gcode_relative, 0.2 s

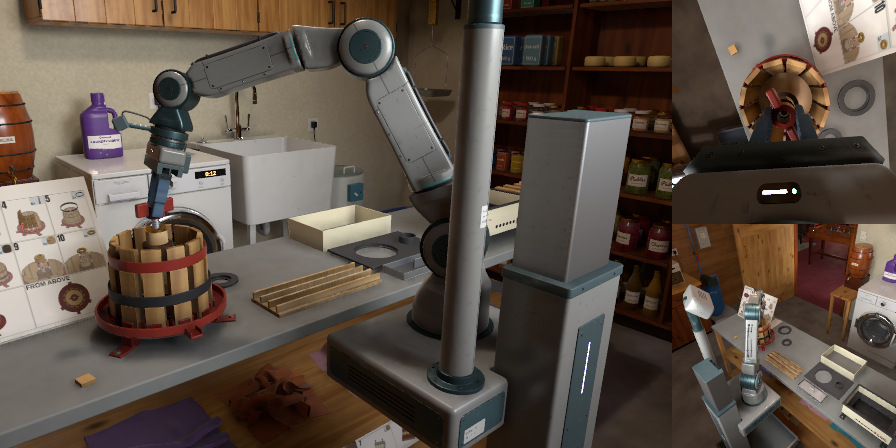R 449 413 1001, 4 26 -97, 99 -16 0, 31. Base. Camera -539 772 1265, 74 -61 -28, -63 -78 1

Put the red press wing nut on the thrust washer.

G91 G1 X0.4 Y0.3 Z-3.4 A0.0 B0.0 C0.0 S20.9
